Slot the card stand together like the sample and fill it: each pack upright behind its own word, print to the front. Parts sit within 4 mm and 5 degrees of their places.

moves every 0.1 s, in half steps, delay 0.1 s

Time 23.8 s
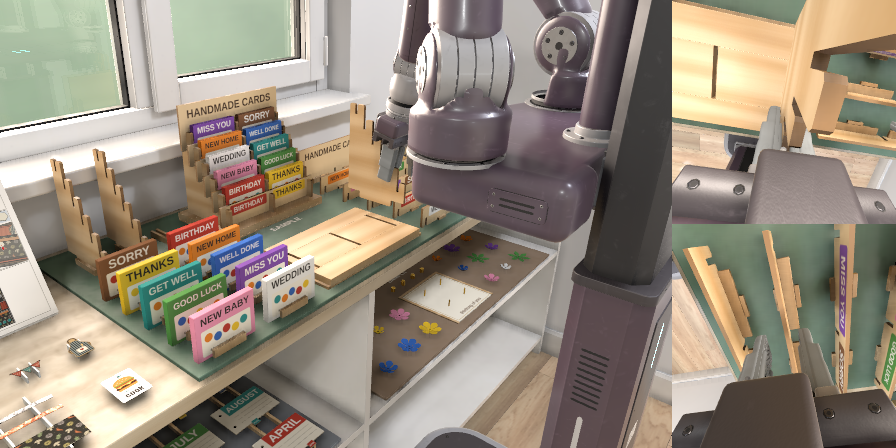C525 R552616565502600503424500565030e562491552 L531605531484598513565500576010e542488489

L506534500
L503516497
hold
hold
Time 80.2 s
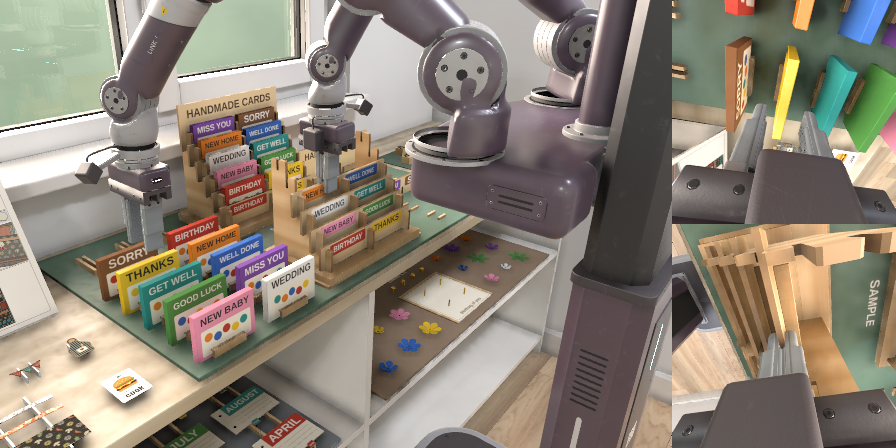C525 R500602507501600503424499565004e541489507 L428608460497600498576501436036e476499452

hold
R503500500500500500518
hold
hold
hold
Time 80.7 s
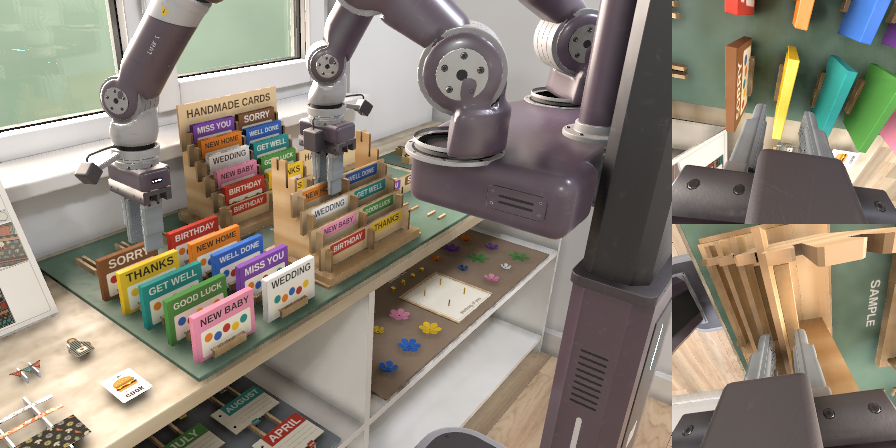C525 R500602507501600503424499565022e541489507 L428608460497600498576501436036e476499452

R503484500
R503460500
R508442497
R518436495
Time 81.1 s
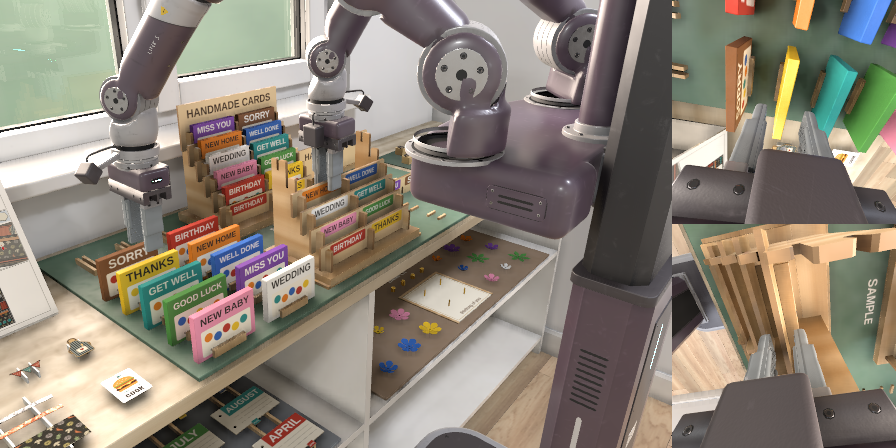C525 R500599507501600503424499565022e543486507 L428608460497600498576501436036e476499452

R533448509
R548466534
R561484561
R571494579
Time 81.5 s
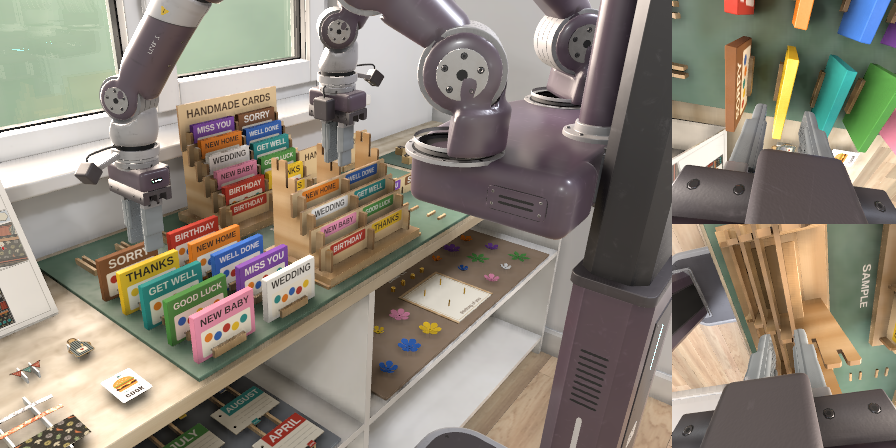C525 R507588511501600503424499565022e552476511 L428608460497600498576501436036e476499452

R574498587
R576498589
R577500587
R577502587
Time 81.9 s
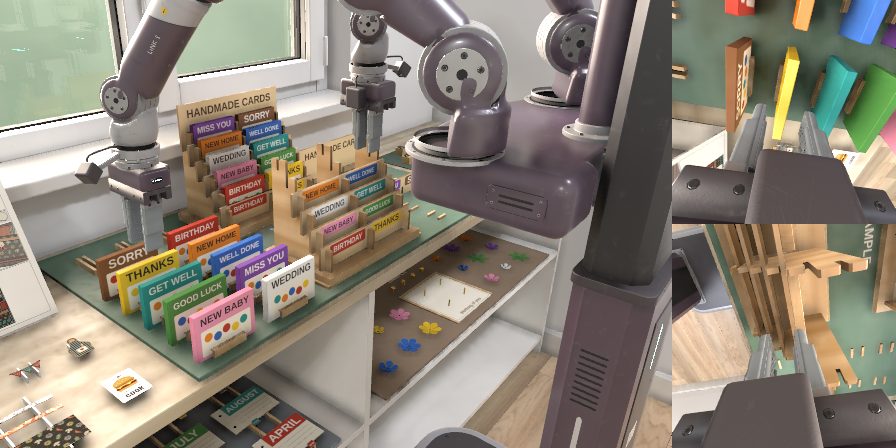C525 R521587526501600503424499565022e558472518 L428608460497600498576501436036e476499452

R566512590501500499508
R551528595
R532544597
R518556597
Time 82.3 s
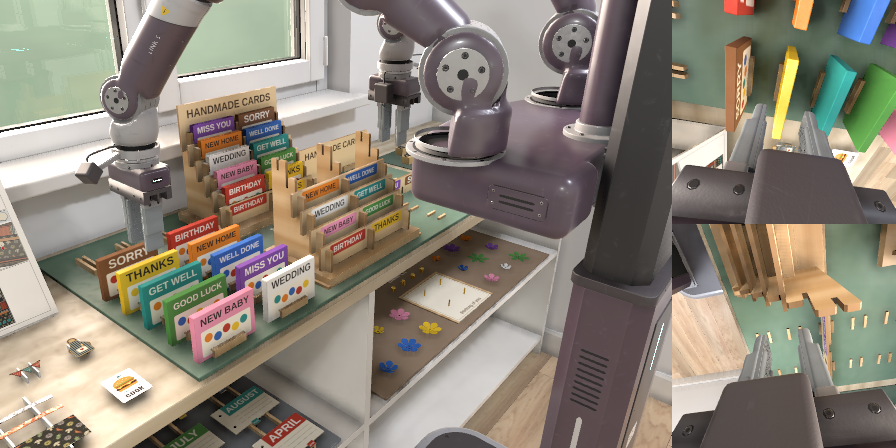C525 R534590545501600502424499565030e563471530 L428607460497600498576501436036e476499452

R512560597
R511562596
R511562587
R509564575
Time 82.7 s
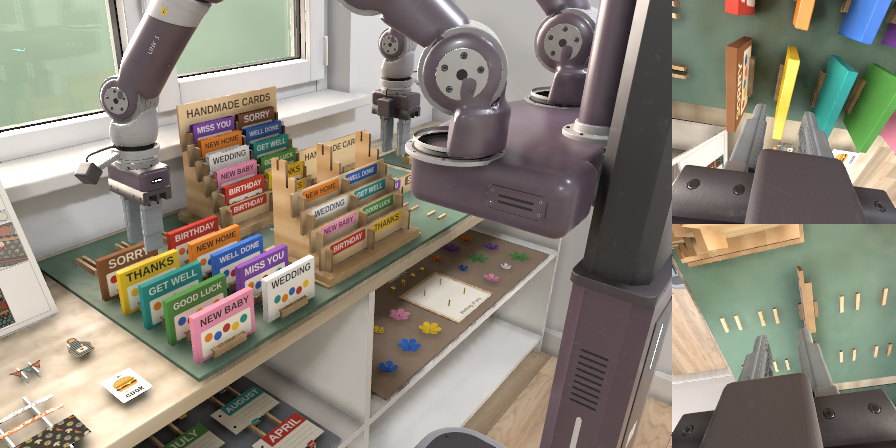C525 R537602565502600502424500565030e559482545 L428608460497600498576501436036e476499452

R506556552
R505544527
R503528511
hold
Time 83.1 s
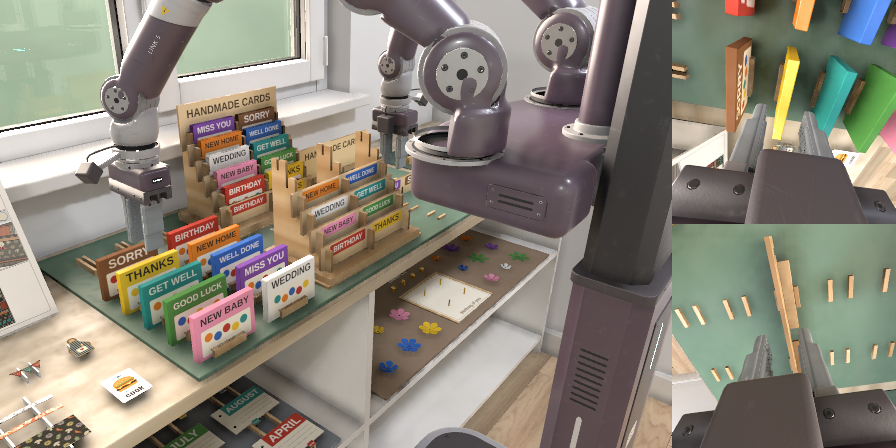C525 R538614577502600503424500565030e557493555 L428608460497600498576501436036e476499452

hold
hold
R503520500
R503540500
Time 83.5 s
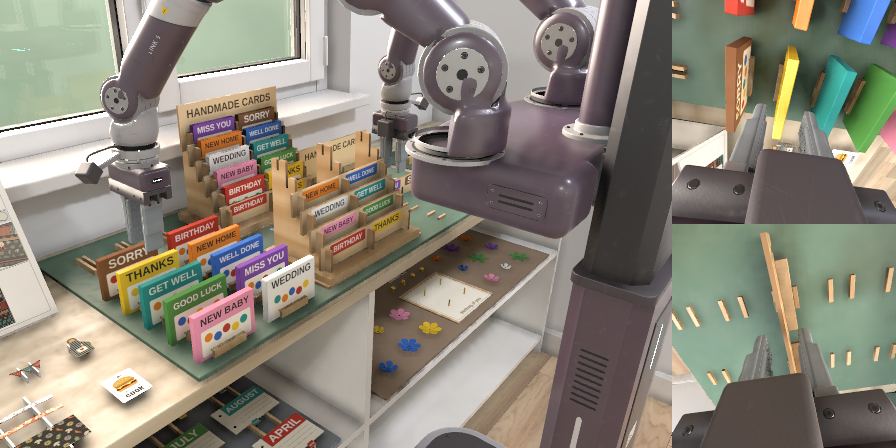C525 R538616577502600503424499565030e557494556 L428608460497600498576501436036e476499452

R503546500
R501540501
R503530500
R503522500
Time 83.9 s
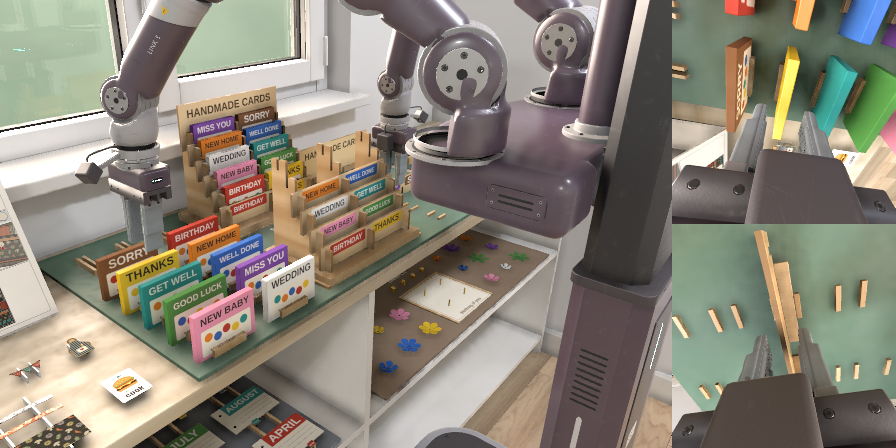C525 R538625577502600503424499565030e554502559 L428608460497600498576501436036e476499452

hold
R503502500
hold
R501500499500500500470
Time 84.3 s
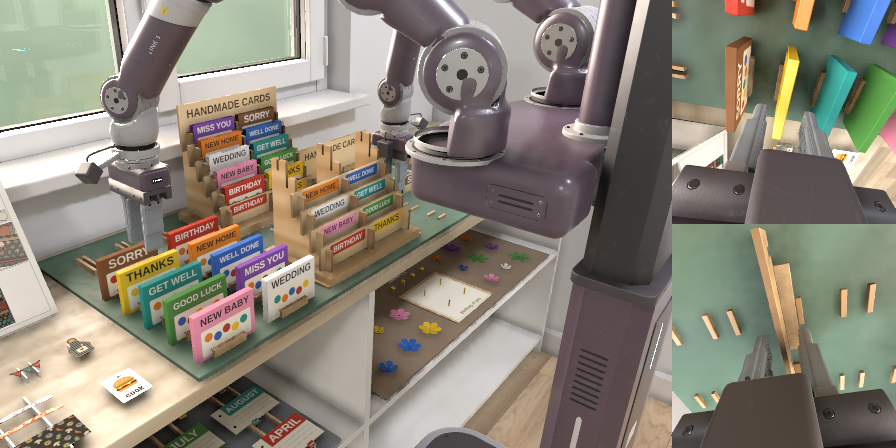C525 R538628577502600503424499565030e554504559 L428608460497600498576501436036e476499452

hold
R501498501
hold
R503494500
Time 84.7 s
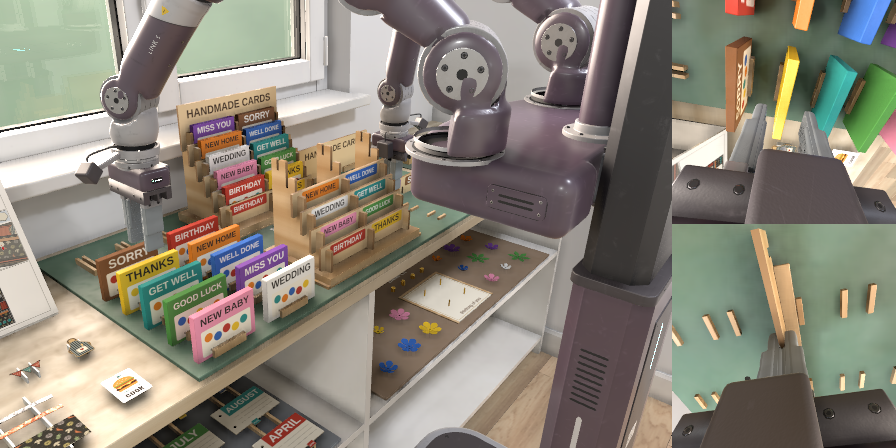C525 R538628577502600503424499565004e553504559 L428608460497600498576501436036e476499452

R501478499
R501458499
R503434497
R504414496
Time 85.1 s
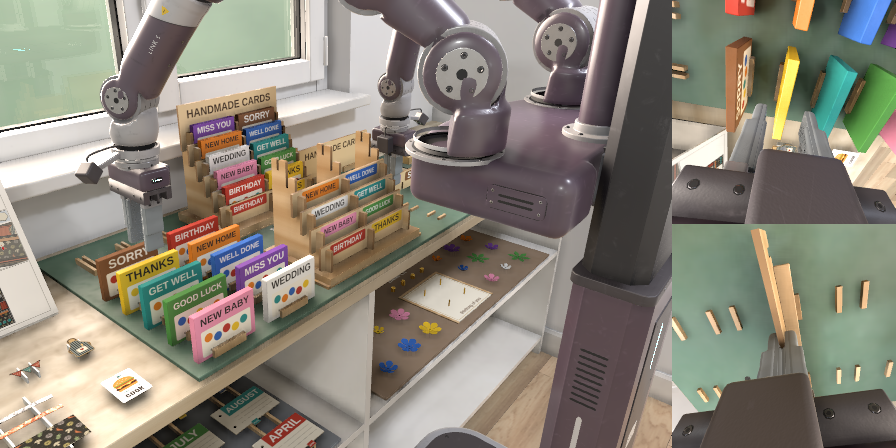C525 R538624577502600503424499565004e555501558 L428608460497600498576501436036e476499452

R508402486
R512398476
R515398467
R517398464
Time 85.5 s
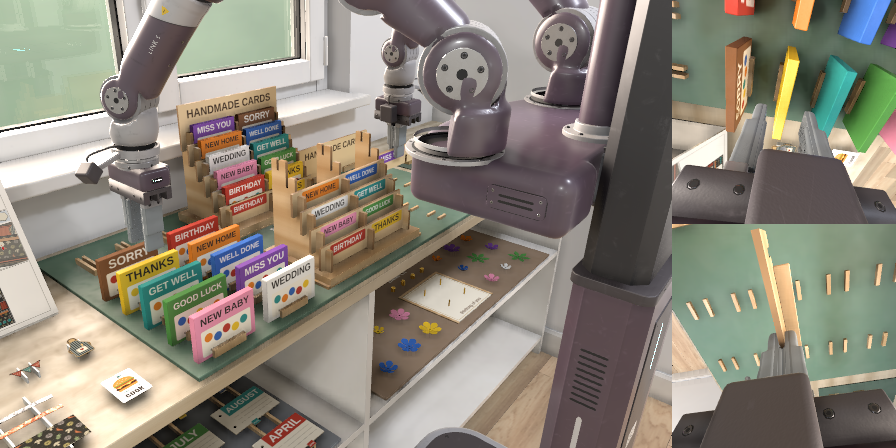C525 R539604575501600504424499565004e561484551 L428608460497600498576501436036e476499452

R517398461
R516402460
R506416456
R490434449
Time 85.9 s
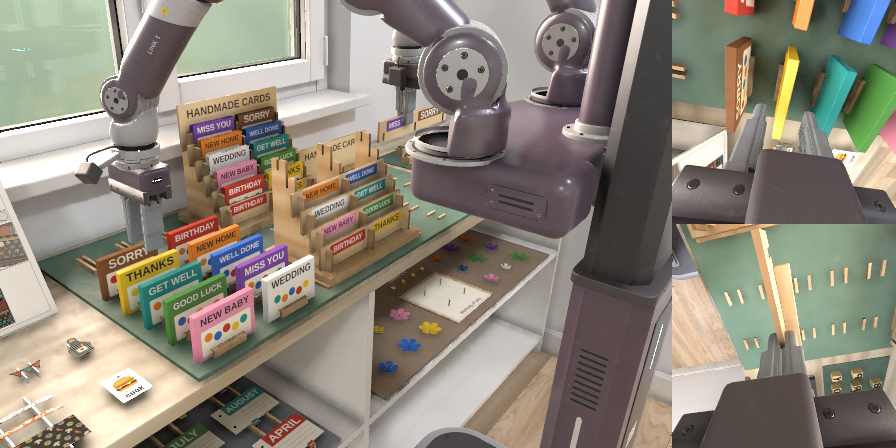C525 R542581566501600504424498565004e575466535 L428608460497600498576501436036e476499452

R467460436
R446484424
R434496418
R431498415
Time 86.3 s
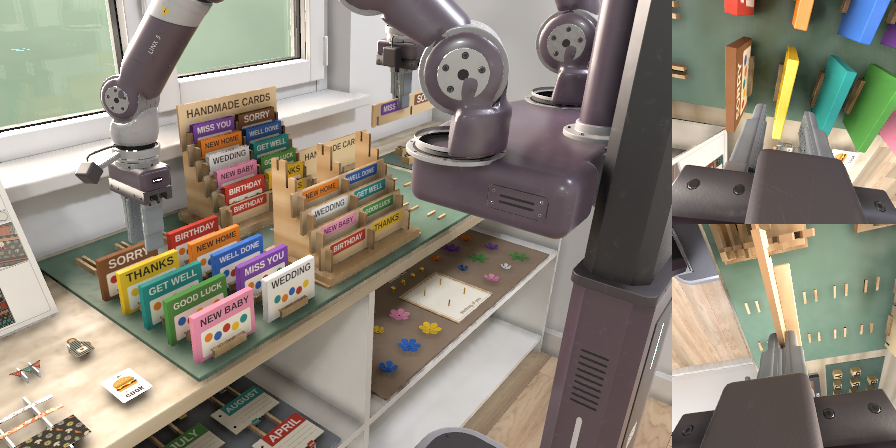C525 R536574554502600504424499565004e574464528 L428607460497600498576501436036e476499452

R431500415
R431500415
R431500415
R431498415
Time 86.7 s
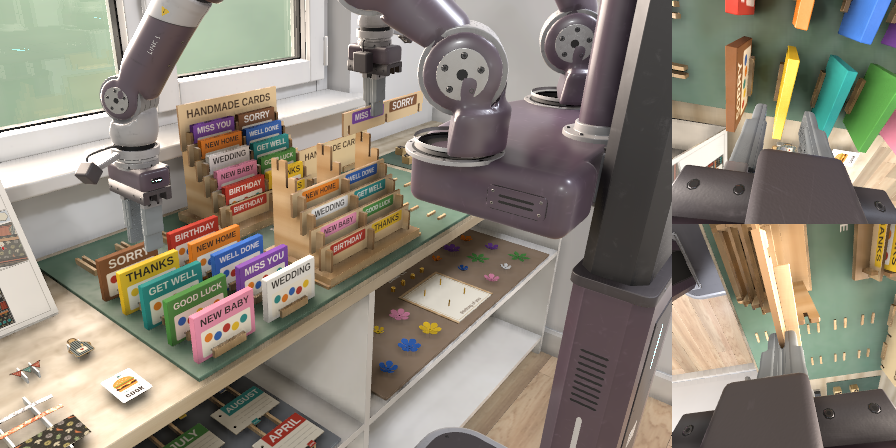C525 R519574534502600504424499565004e564467519 L428608460497600498576501436036e476499452

R431500415
R433500417
R437500424
R447504436
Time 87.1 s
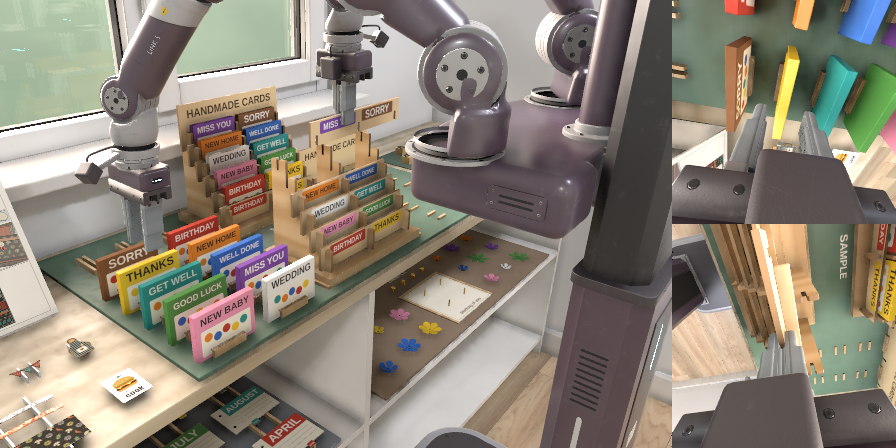C525 R506574519502600504424499565004e558471513 L428608460497600498576501436036e476499452

R464510460
R477512481
R490508493
hold
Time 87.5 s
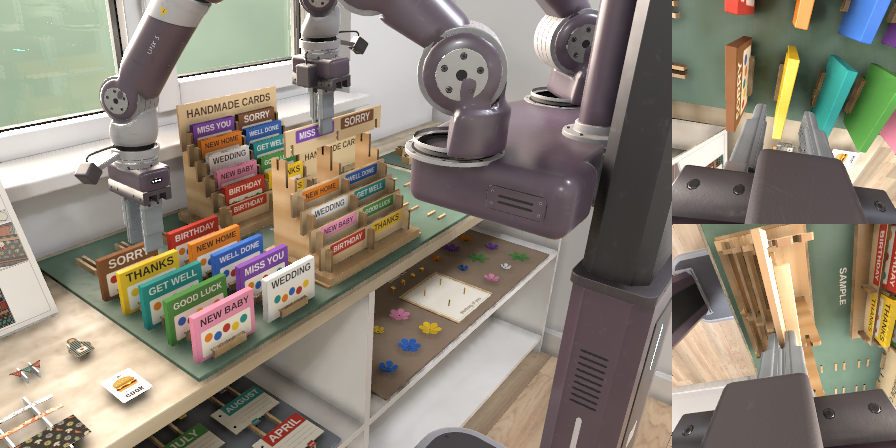C525 R497575510502600503424499565004e552476509 L428608460497600498576501436036e476499452

hold
hold
R500520503
R497542503
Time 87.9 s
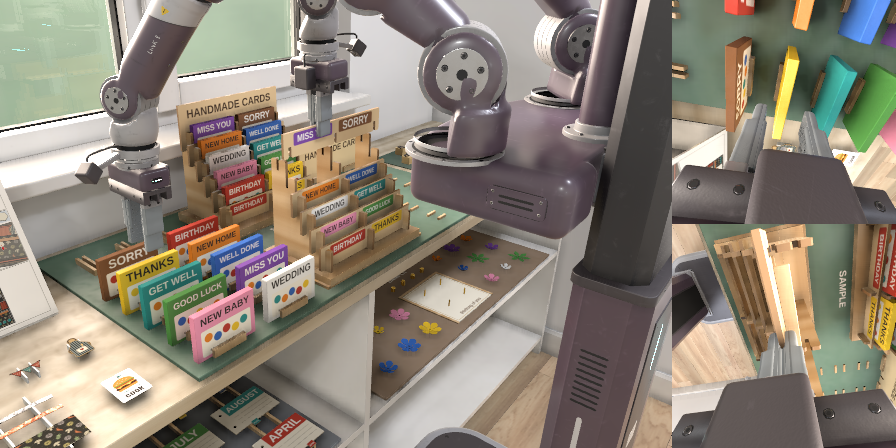C525 R496576510502600503424499565004e551476509 L428608460497600498576501436036e476499452

R500556503
R501558501
R504552501
R503540500
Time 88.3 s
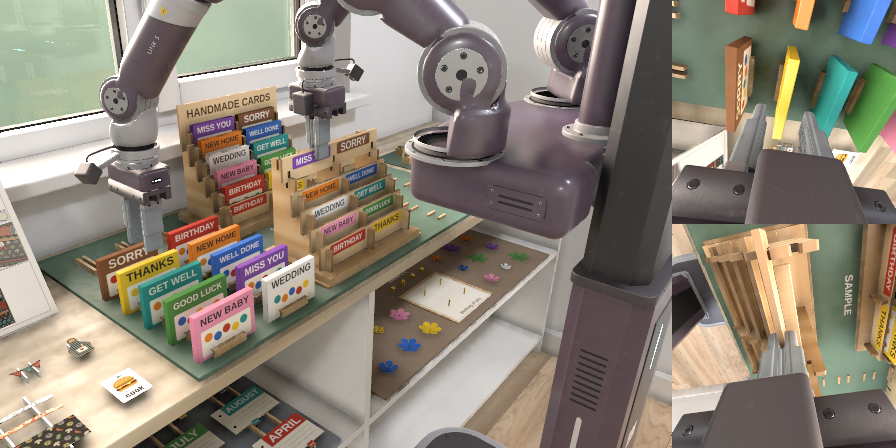C525 R496589510502600503424500565004e546482509 L428608460497600498576501436036e476499452

R503530500
R503524500
R503512500
hold
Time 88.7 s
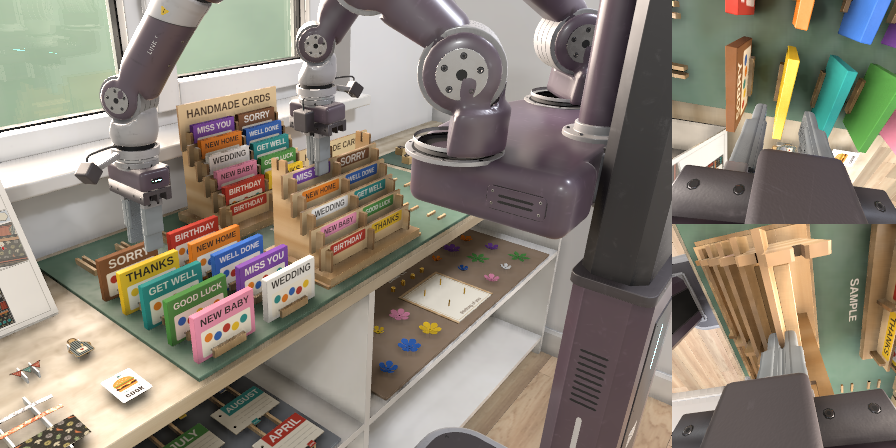C525 R496595510502600503424499565004e543486509 L428608460497600498576501436036e476499452

hold
R503500500500500500518
hold
hold
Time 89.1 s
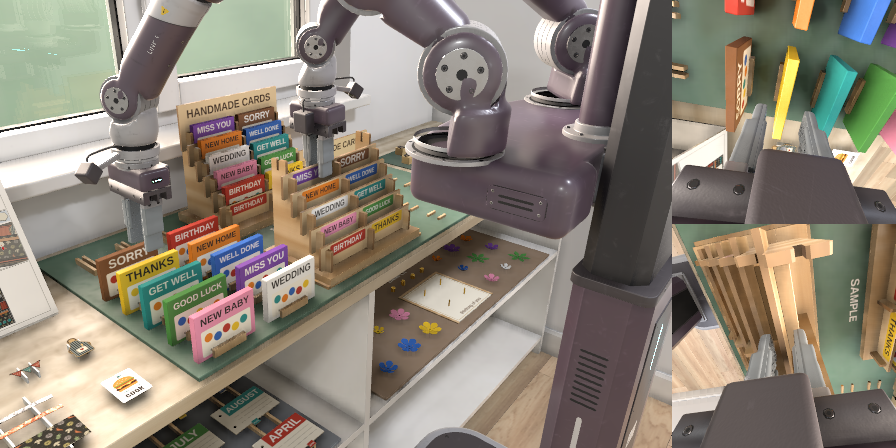C525 R496595510502600503424499565022e543487509 L428608460497600498576501436036e476499452

hold
R504484501
R504462501
R508446497
R515438493
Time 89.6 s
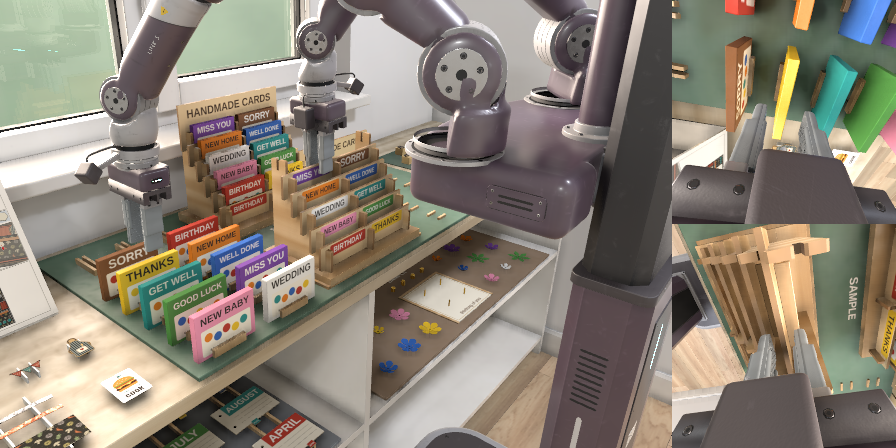C525 R496592510502600503424499565022e544485509 L428608460497600498576501436036e476499452

R528446505
R543464530
R557482557
R567492575
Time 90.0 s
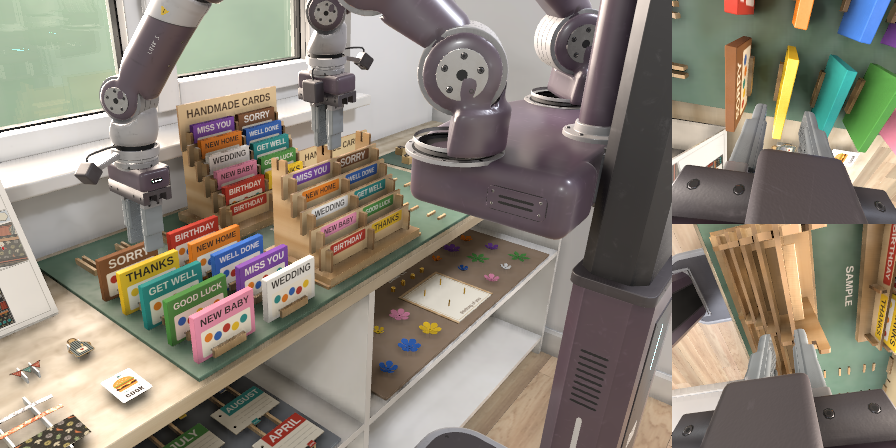C525 R501581512501600503424499565022e552476510 L428608460497600498576501436036e476499452

R571498584
R573500586
R565500589e525480546 Le500504500
R552504596501500501500
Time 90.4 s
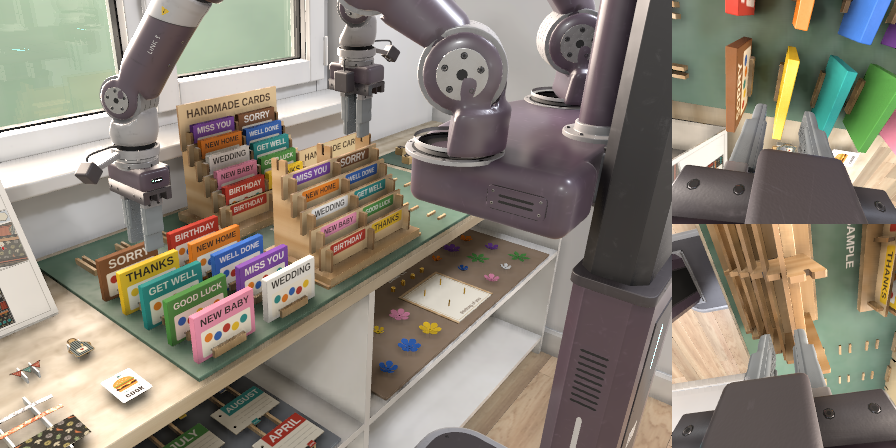C525 R515581529501600503424499565022e560471519 L428608460497600498576501436036e476499452

R537508604503500503508
R523510610
R508512610504500501500
R497514610503500503500
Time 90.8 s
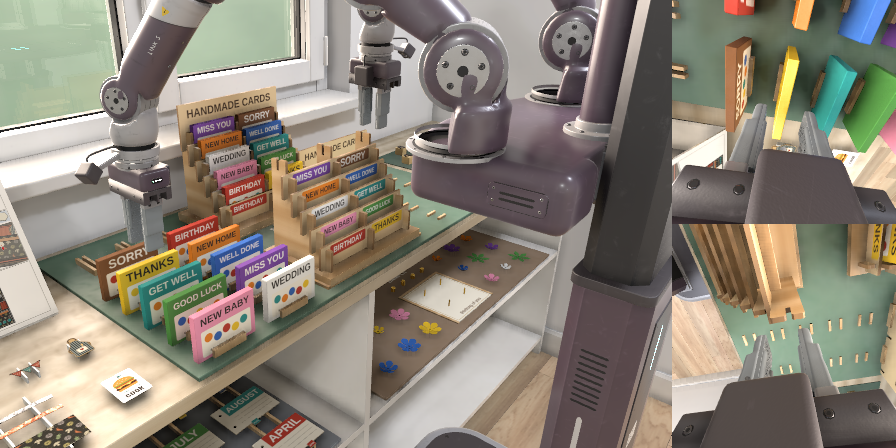C525 R523582550500600503424498565030e563470530 L428608460497600498576501436036e477499452

R487514609504500504500
R477514608504500504500
R472516608504500504500
R467518607503500506500
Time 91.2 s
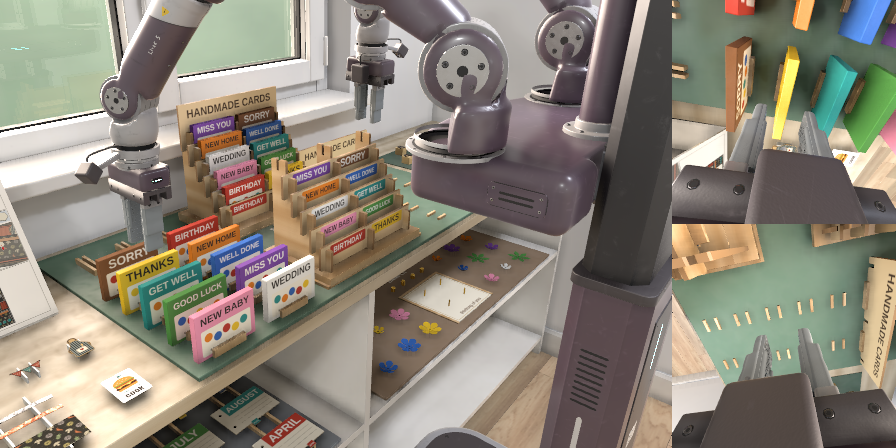C525 R521585572498600504424496565030e561477542 L428608460497600498576501436036e477499452

R464518604504500507500
R464518604
R464518604506500506500
R462518604504500507500
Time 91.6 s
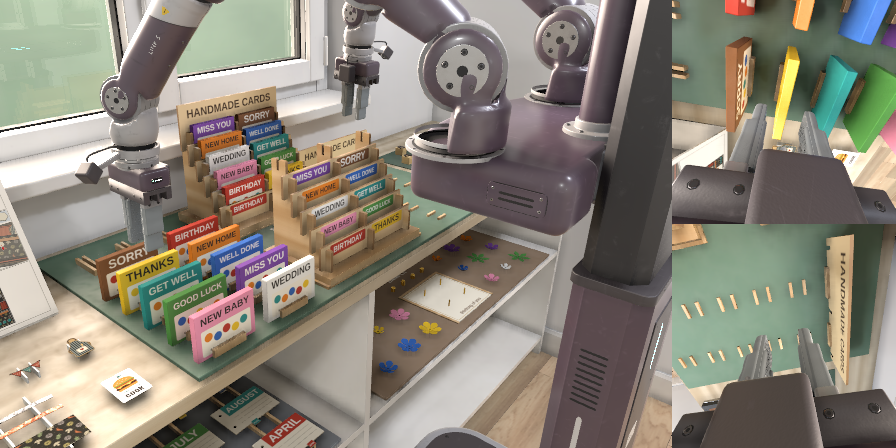C525 R513589597495600506424492565030e556492557 L428608460497600498576501436036e477499452

R464522596
R470528581503500506500
R479532560
R488530533
